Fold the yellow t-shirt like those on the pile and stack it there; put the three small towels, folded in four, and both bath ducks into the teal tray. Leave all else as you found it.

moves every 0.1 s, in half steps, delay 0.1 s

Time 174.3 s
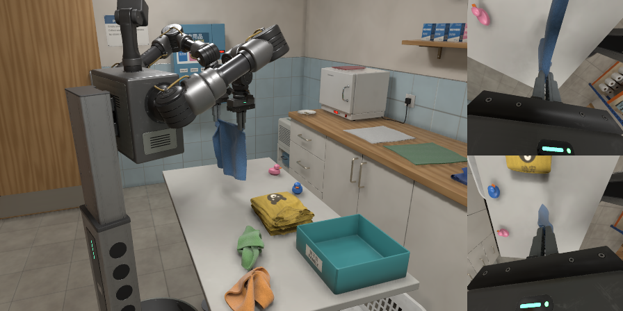C520 R506609616500600500420500441004e530521562 L479608653500600500419500441004e432519688

hold
hold
hold
hold
hold
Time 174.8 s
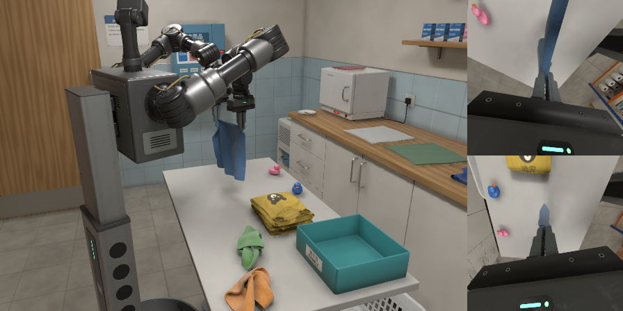C520 R506609616500600500420500441004e530521562 L479608653500600500419500441004e432519688

hold
hold
hold
hold
hold
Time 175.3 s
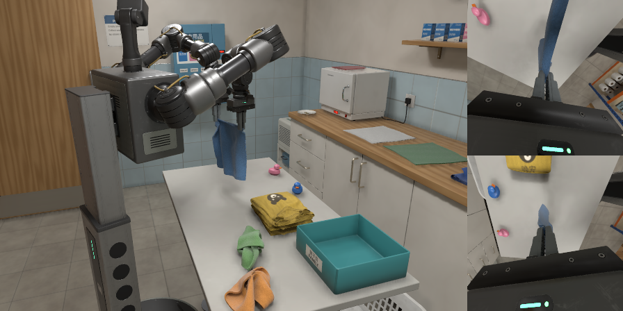C520 R506609616500600500420500441004e530521562 L479608653500600500419500441004e432519688

R499500499 L499500499
R490504493497500503500 L490504493497500503500
R480508486494500506500e497494500 L480508486496500507500
R473512479493500510500e494490500 L471510481493500510500
R469512475492500511500e499496499 L467512476492500511500
R466514472490500513500e504508499 L463516475490500513500
